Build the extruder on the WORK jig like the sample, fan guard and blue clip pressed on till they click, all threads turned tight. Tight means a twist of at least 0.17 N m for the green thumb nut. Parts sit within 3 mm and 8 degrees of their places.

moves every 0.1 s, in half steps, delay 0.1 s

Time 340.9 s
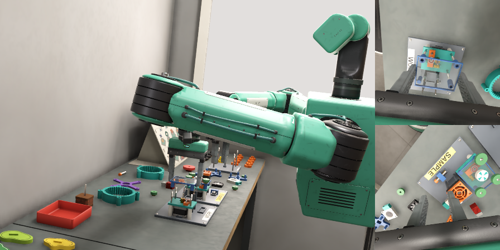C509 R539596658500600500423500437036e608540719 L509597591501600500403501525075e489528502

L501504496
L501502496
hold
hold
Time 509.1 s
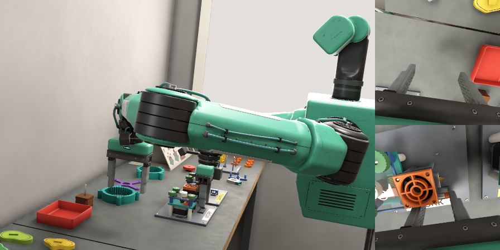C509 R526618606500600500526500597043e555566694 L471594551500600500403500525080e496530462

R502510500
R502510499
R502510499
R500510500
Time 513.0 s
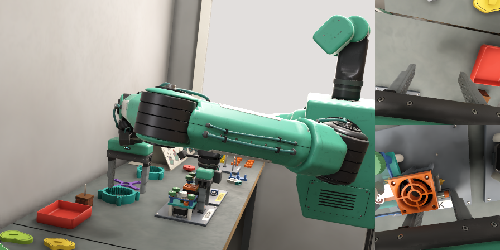C509 R526619606500600500526500596048e556568693 L471594551500600500403500525080e496530462

R503408503500500500480
R501412529500502500500
R500428560500504500500
R501452591500506500500
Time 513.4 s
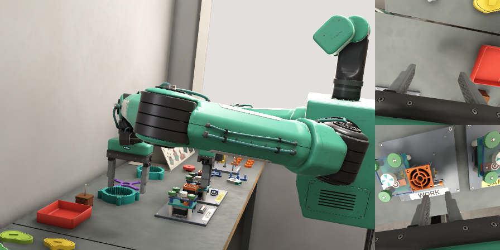C509 R526602610500600500527500596028e555559695 L471594551500600500403500525080e496530462

R501472609500508500500e592478564
R501488619500508498500e599482560
R499496619500508498500e602490555
R499498621500508500500e601490544
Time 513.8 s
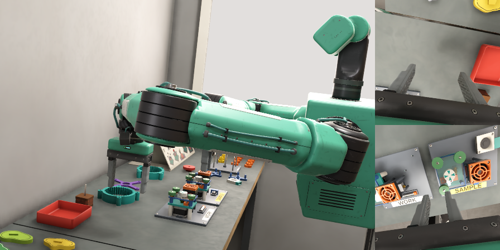C509 R526597634500600500532500595028e574553708 L471594552500600500403500525080e496530462

R498498623502508500500
R498498623502508500500
R499498621502508500500
R499498621502508500500
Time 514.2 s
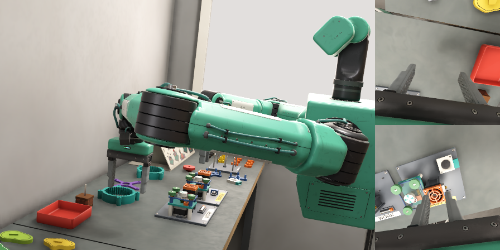C509 R526596660500600500538500592028e595551716 L471594552500600500403500525080e496531462

R499498621500508500500
R499500619500508500500
R499502617502508500500
R499508611502508500500e532490503
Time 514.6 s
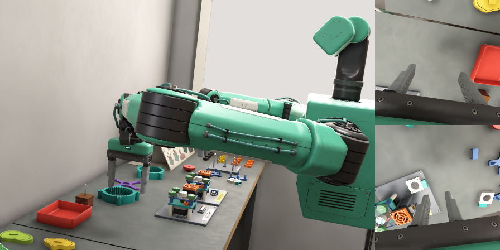C509 R526597687501600500543500590028e610550719 L471594552500600500403500525080e496531462

R498518604502506500500
R500532590502506500500
R499548574502506500500
R499558549
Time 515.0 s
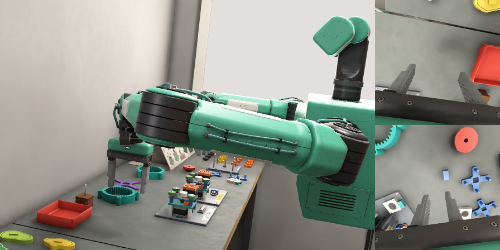C509 R526602708501600500548499588028e617549719 L471594552500600500403500525080e496531462

R498558524
R500544508
R502528500
R501512496
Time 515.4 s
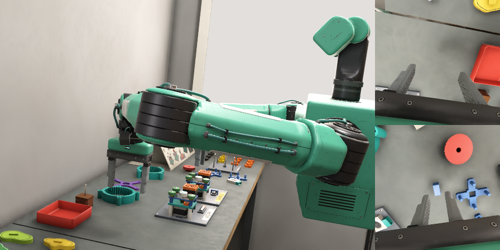C509 R526614714501600501549499587028e618552719 L471594552500600500403500525080e496531462

R501504496
hold
hold
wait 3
R501494496
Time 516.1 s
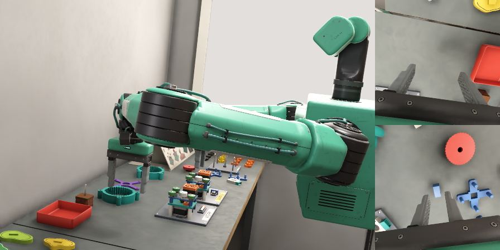C509 R526615714501600501549499587028e618552719 L471594552500600500403500525080e496531462

hold
hold
hold
R500514498
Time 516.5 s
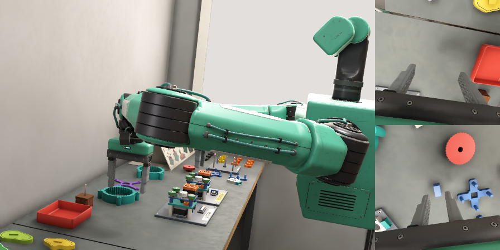C509 R526615713501600501549499587028e618552719 L471594552500600500403500525080e496531462

R500528498
R502534499
R502530499
R500516498
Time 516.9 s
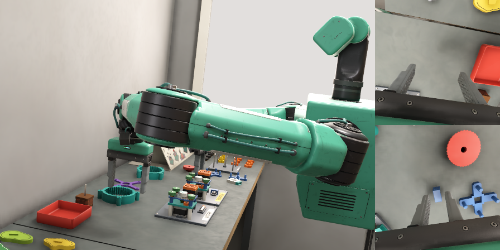C509 R526621713501600501548499587028e617553719 L471594552500600500403500525080e496531462

R500502498
hold
R502498499500502500480
hold
